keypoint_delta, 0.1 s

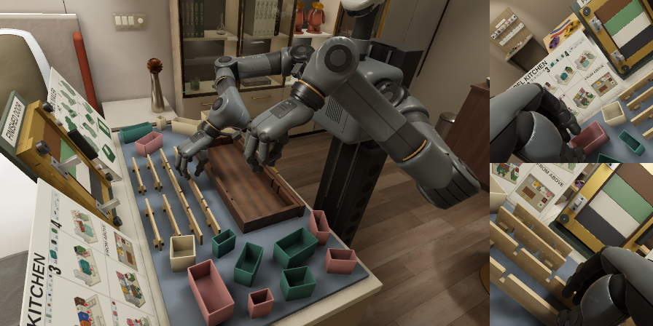R -124 550 734, -6 100 -4, -86 -7 -50, 16, tips 17 31 123, 25 63 124, 6 63 124, -13 40 67. L 62 322 482, 0 100 0, 89 0 45, 15, tips 17 -31 123, 25 -63 124, 6 -63 125, -13 -41 66. Base. Camera 632, 4 56 83, 100 -7 0

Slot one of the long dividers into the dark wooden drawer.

R500505500504501502496500497t500500500i500500500r500500500 L500500500504500502496500498t500500500i500500500m500500500r500500500 B500500500
